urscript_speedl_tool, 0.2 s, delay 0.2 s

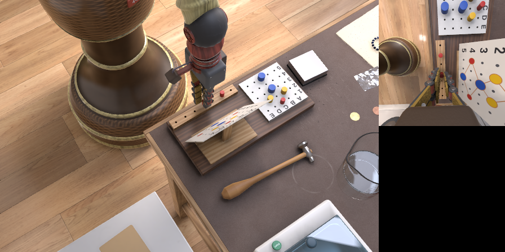R 8 900 519, -1 100 0, 54 0 -84, 9. Camera 970, -3 90 44, 100 3 0

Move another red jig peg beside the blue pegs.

speedl(in_tool([0.212, 0.066, -0.021, 0.00, 0.00, 0.00]), a=5)
rq_move(242)
